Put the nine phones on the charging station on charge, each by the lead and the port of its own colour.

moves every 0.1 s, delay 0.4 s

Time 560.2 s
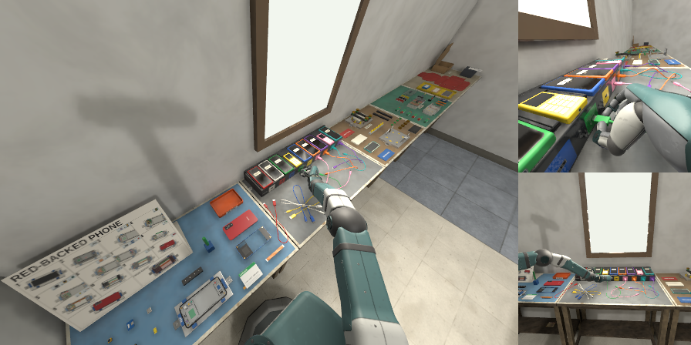C550 R570701424456567561578494563004t518533606i520560609m506545563e563618303 E552550

Ri505479486
Rt502521487
R499500500500500500500
hold
hold
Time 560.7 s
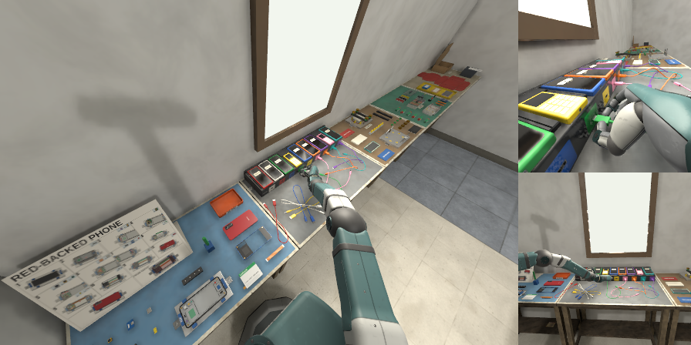C550 R570701424456567561577493563004t518533607i519560609m506545563e563618302 E552550

hold
hold
hold
R499501501
R499501502t502518490i504482489
R499501502t501515492i503485491
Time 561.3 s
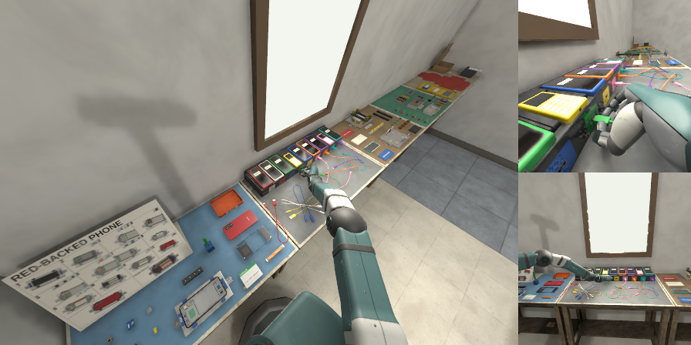C550 R570701424456567561577493563004t518533607i518560609m506545563e563618303 E552550

R499501502t501513493i503487492
R499501502t501511494i502488493
R498501501500499499500t501510495i500489494
Rt501509496i500490495
Rt501509496
R500501501500500500500t501508496i502491495
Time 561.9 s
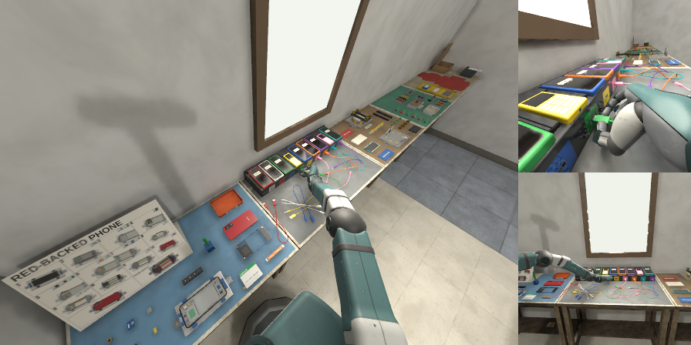C550 R570701425456566561577493563004t518533606i520560609m506545563e563619303 E552550

hold
Rt501508497i501491496
Rt502514493i503485492m500500501
Rt503523486i505478485m500499502
R498500501t504527482i506475481m500500501
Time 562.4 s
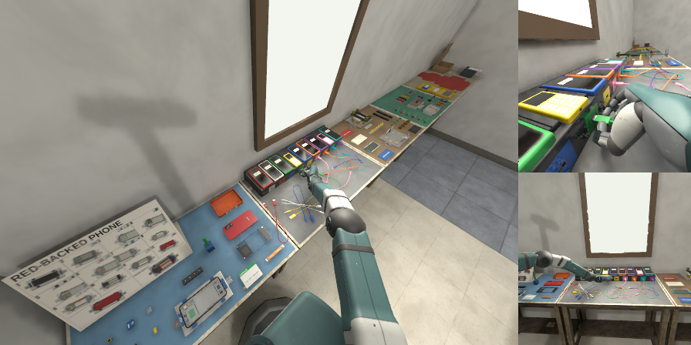C550 R570701425457567561577493563005t517533606i519560608m506545563e563619303 E552550

R497500502
R496500504i506474480m500500499
R495500505500499500500m500500499
R495499505
R494498505
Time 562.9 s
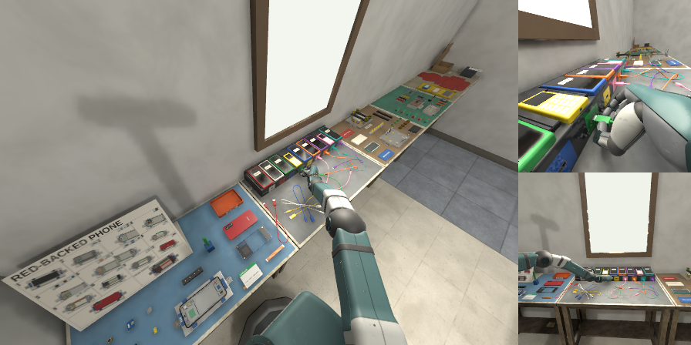C550 R570701425456567561577493563004t517533606i518560608m506545564e563619303 E552550

R494498506
hold
R494499505
hold
hold
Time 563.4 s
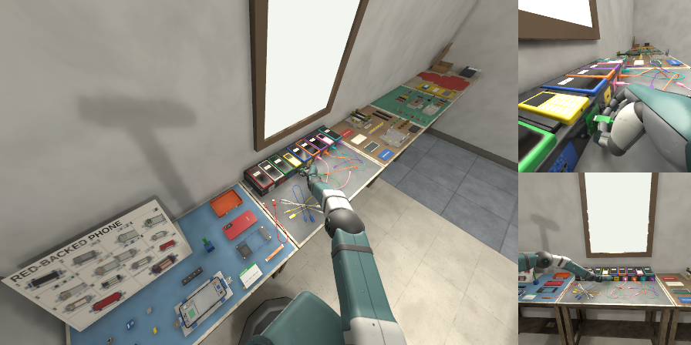C550 R569701426456567560577493564004t517534606i518560608m506545563e562620303 E552550

hold
R498498501
hold
hold
hold
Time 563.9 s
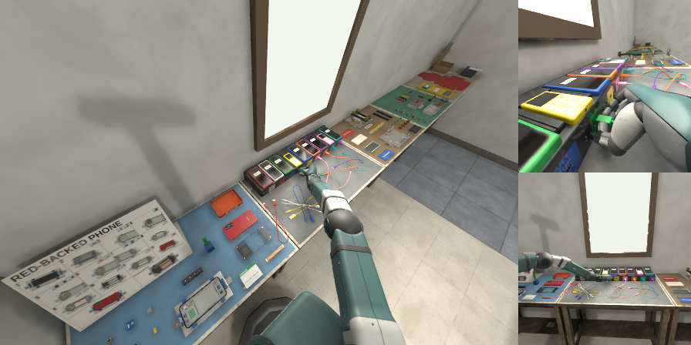C550 R569701427456566560577493564004t516534606i518560609m506545563e562621302 E552550

R496498502
R496498503
R495498504
R495497505500499499500
hold
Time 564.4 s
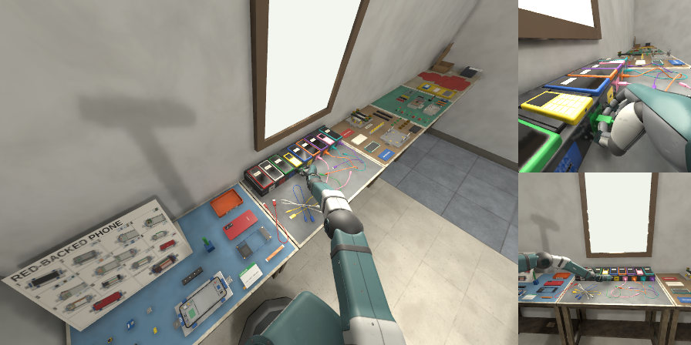C550 R569701427456567560577493564004t516534606i518560609m506545563e562621302 E552550

hold
R495497505
R495497506
R494497507
R494497507501499500500
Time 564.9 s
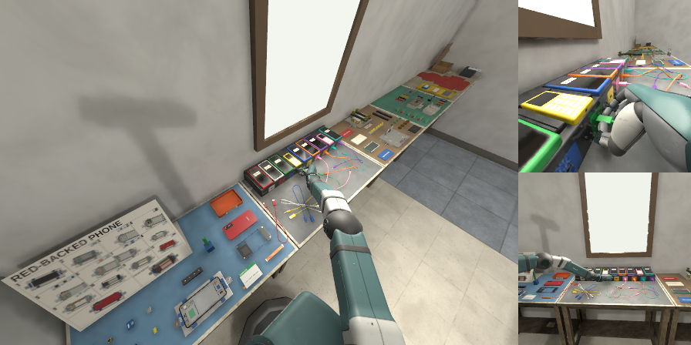C550 R568701427456567560576493564004t516534606i518560609m506545563e562622303 E552550

hold
hold
R496496504
R497497503
R498497502
R499498501500500500500
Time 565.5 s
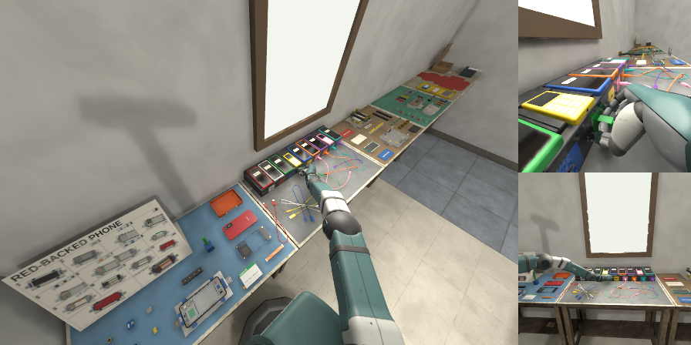C550 R568702428456567560576493564004t515534606i518560608m506545563e561623303 E552550

R499498500
R500498498
R500499497
R502499496500500499500
R504500495
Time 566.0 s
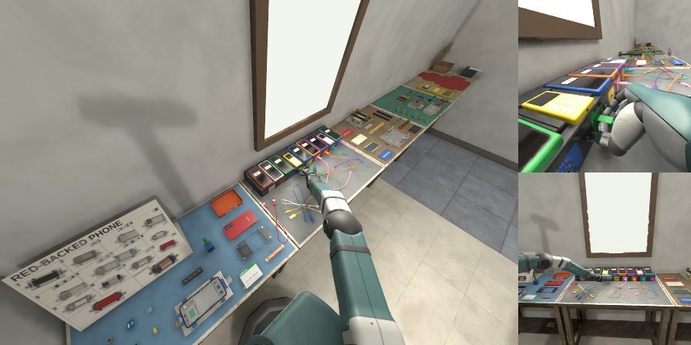C550 R568701427456566560577493564004t515534606i518560609m506545563e562622302 E552550

R504500494
Rt504527480i506473479
hold
R502499497
hold
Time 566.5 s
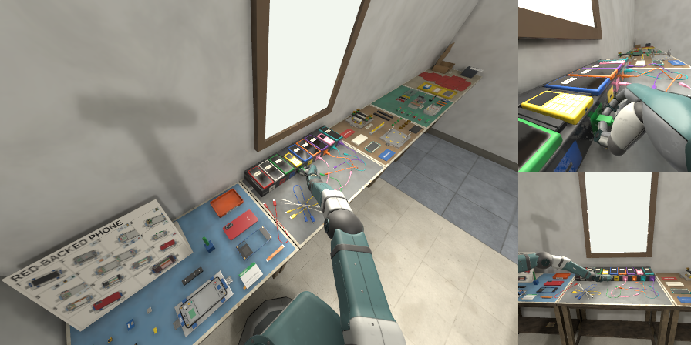C550 R570702426456567560577492564003t517534607i518560609m506545563e563621302 E552550

Rt504526481i506474480
R501500498t503522484i505477483m500500499
R500500499500500501500t502519488i504481487
R500500499t501515491i503484490
R499500500t501512493i502486492
R499500500t501511493i502488492
Rt501510494i502489493
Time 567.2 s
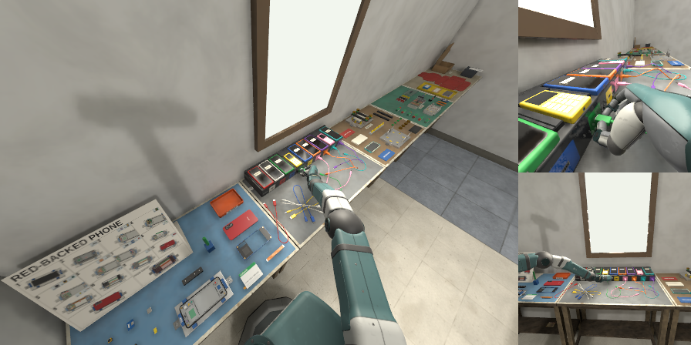C550 R570702426457567560577492564003t518534607i518559609m506545562e563621302 E552550

Rt501509495i502490494
Ri502490495
hold
Rt501508496i502491495
Rt501511495i502488494m500500501
Rt503519489i504481488m500500502
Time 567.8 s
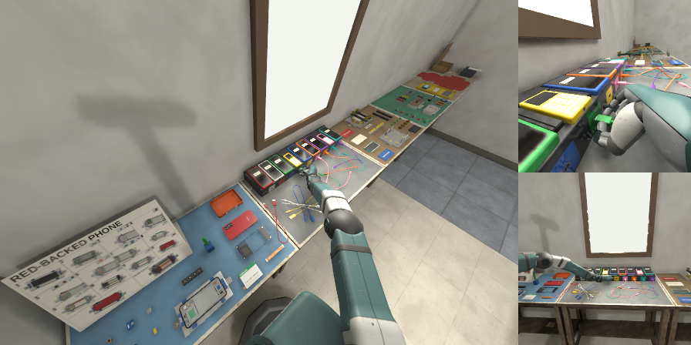C550 R569702426456567560577493564004t517534607i518559609m506545562e562621302 E552550

R499500500t504527481i506474480
R498500501t504528480
R497499502
R496499504m500500499
R495499505i506473479
R494498506500499500500
R494498507
hold
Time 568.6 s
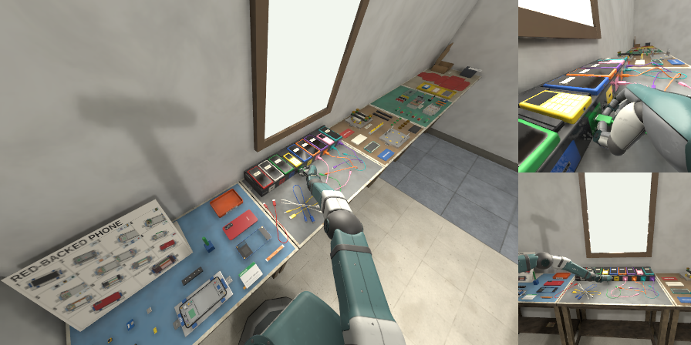C550 R569702426456567560577493564003t517534607i518560609m506545564e562622303 E552550

hold
R494499506
R495499505
R497499504
R498500502
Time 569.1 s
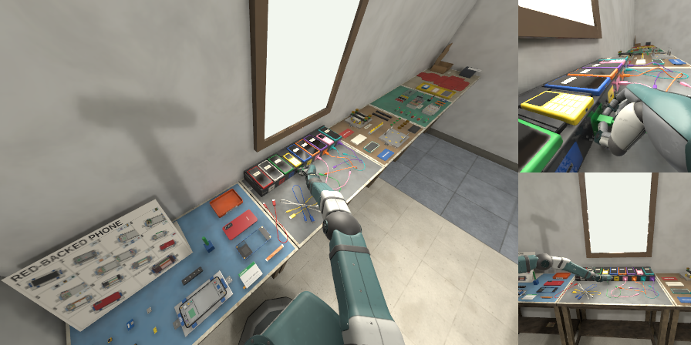C550 R568702428456567560577494564003t516534607i518560609m506545563e562623303 E552550

R499500500501500500500
R500500499
R501500497
R502500495
R504501494500500500500
R505500494500501500500
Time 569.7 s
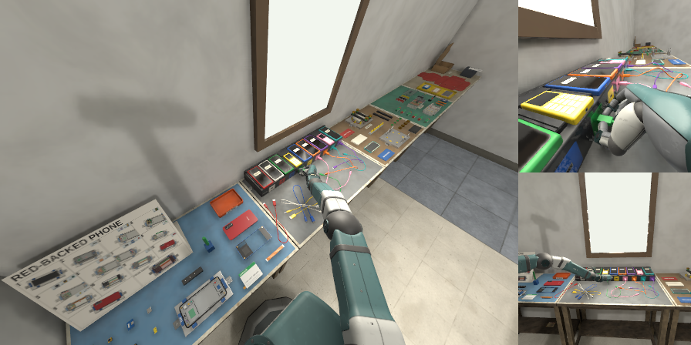C550 R569702427456566561577493564003t516534607i518560609m506545563e562622302 E552550

R504500494
hold
R503500496
hold
R502500497500500500500
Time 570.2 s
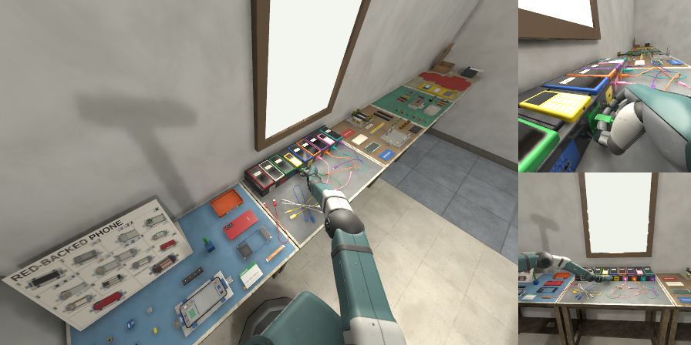C550 R570702425456566561577493563003t518535608i518560610m506545563e563620302 E552550

R498500500t504525481i506474480
R497500501t503522485i505477484m500501498
Rt503518488i504480487
Rt502514491i503484490
R499500500499499499500t502513492i503485491
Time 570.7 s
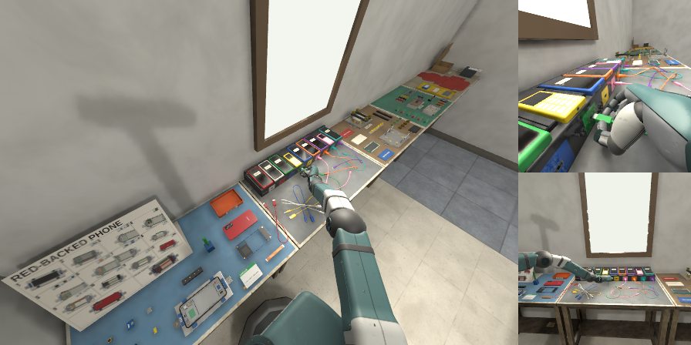C550 R571702424457566561577493563003t517535607i518560610m506545563e563619302 E552550

R499500500497497496500t501512493i502486492m500500501
R499500500497497495500i500487492
R498500502498498497500t503514492i500485491
R498500503500499499500t503512494i501487493
R497498502501499499500i502487492
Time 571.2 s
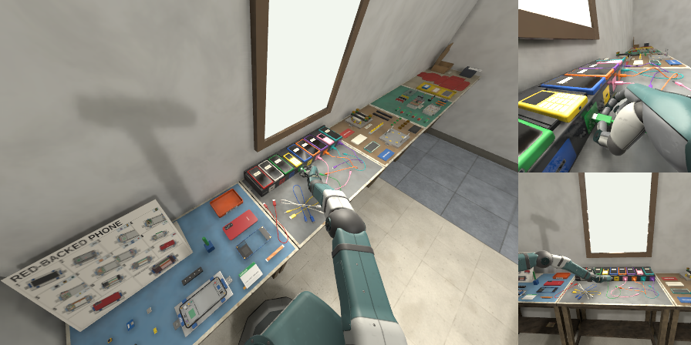C550 R570702425457568559576492564004t517534607i521559609m506546561e563619302 E552550

Rt503515493i501485491
R497498501t504517491i502483489
Rt503518490i502481488m500499501
R497499502500499499500t504520488i502479486
R498500502t505522486i505478484
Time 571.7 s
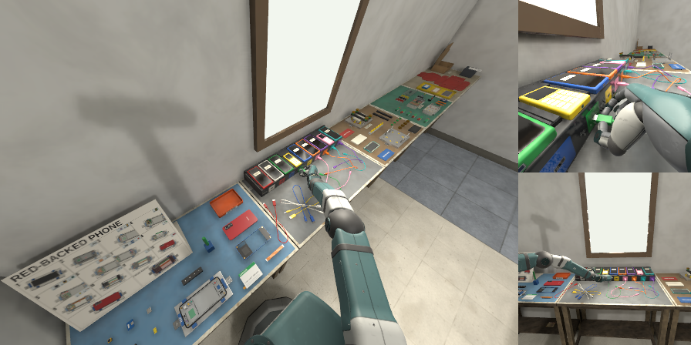C550 R569702425458570557574490566004t516534606i520559609m506546562e562619303 E552550

R498501503
Rt505522487
hold
hold
R500501500501500500500
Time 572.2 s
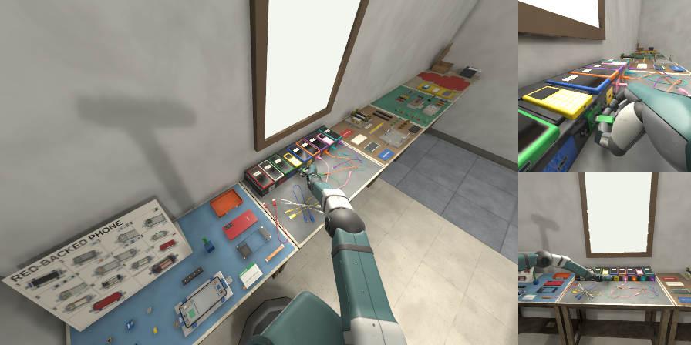C550 R569701425458571557574490567004t515534606i518560609m506545563e562619303 E552550

R503501496
R507501491501501500500
R511500488t505520488i505479486
R508499491500501500500t504517491i504483489m500501499
R505500496t503512494i503487492m500501498
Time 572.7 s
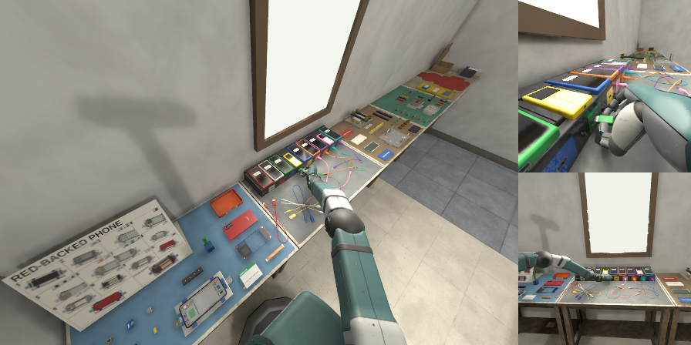C550 R570702425458570558574489566003t516534606i518559609m506545563e563619302 E552550

Rt502511495i503488493
R501499499500500500500i502488493m500499500
hold
hold
R499501501
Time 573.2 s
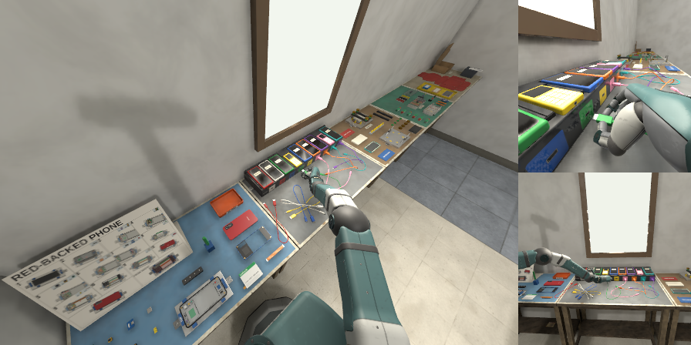C550 R573702421460570559575488565004t517534607i520559609m506546562e564615302 E552550

hold
R498501504499502504500
R497503508498505509500
R496504510499504509500
R496503507
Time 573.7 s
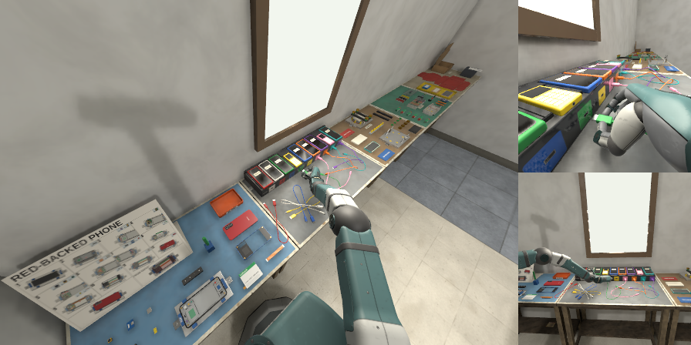C550 R573702421460570559575489565004t517533607i519559609m506545562e564615302 E552550

R497500505500500501500
R498499503
R498499502
R498498501t502513493i502487493
R497498501t503515492i503486492
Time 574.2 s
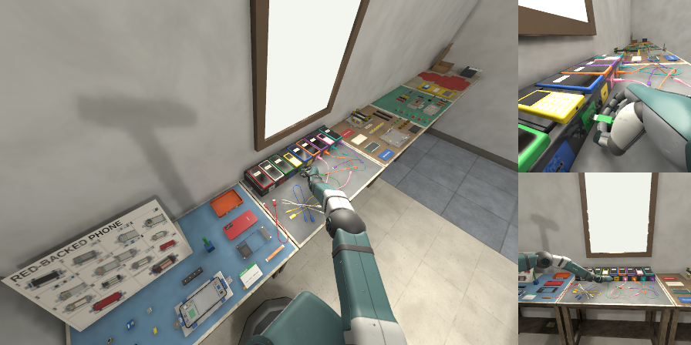C550 R571703425455567560578497562004t517533607i519559609m506545562e563621302 E552550

R498498500t502513493i502487493
Rt503515492i503485491
R499498501t503517490i504483490
R498499502t503519489i504482488
Rt503521487i504480486
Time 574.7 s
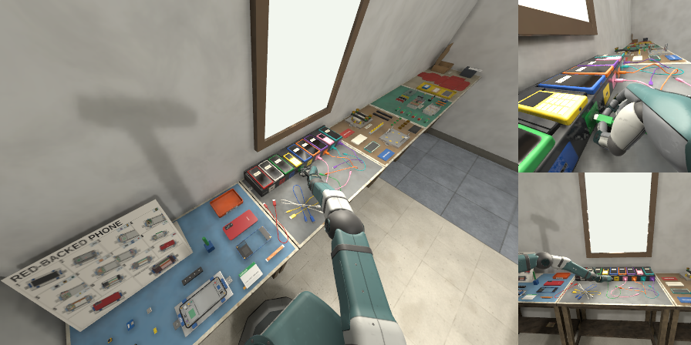C550 R570703425455567559578497562004t517533607i518559609m506545562e563621302 E552550

R499499502t504523486i505479485
hold
hold
Rt504521487i505480487
R498498501t503517490i504483490
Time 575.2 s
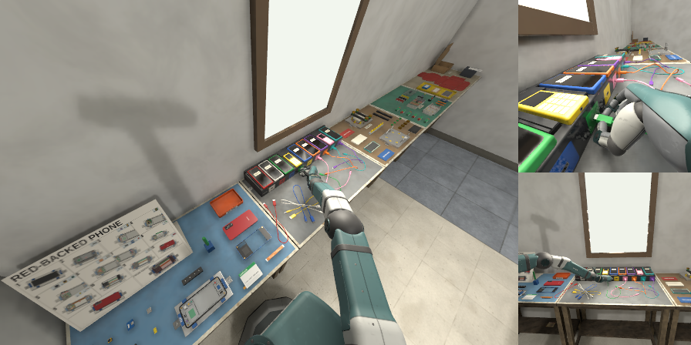C550 R570703426455567559578498562004t517534607i518559609m506545562e563621302 E552550

Rt503515492i503485492
R497497502t503513493i503487493
Rt502512494i502488494
R497497502500499499500t502511495i501489494
R497498501t502510496
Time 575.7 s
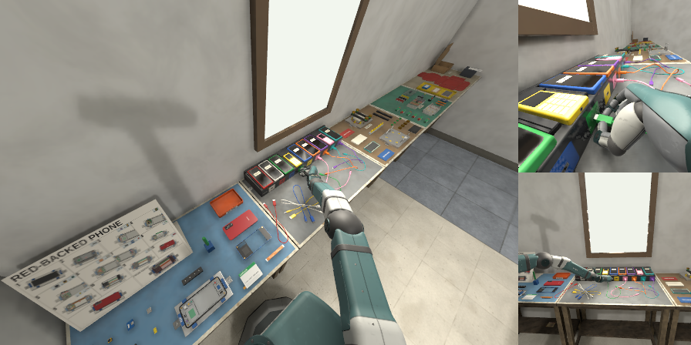C550 R570702426455567559578498562004t517534607i518559609m506545562e563621302 E552550

Rt502509496i502489494
R497499501500500500500i502490494
Ri502490495
Rt502508497
hold
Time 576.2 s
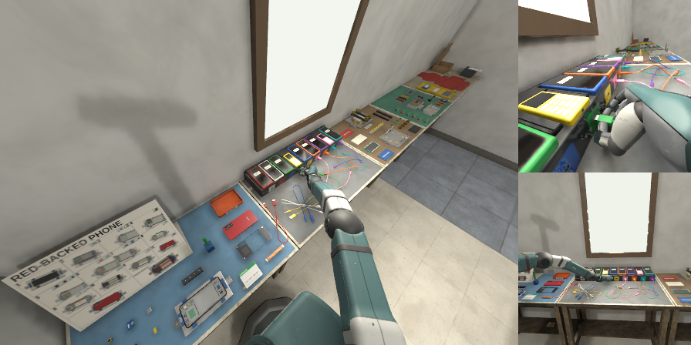C550 R569702426455567559578497562004t516534606i518560609m506545562e562620303 E552550

Rt502510496i502488494m500500501
Rt503519490i504481488m500500503
Rt505527482i506474480m500500502
R497499502i507473479
R496498503m500500499
R495498504500499500500
R494498505
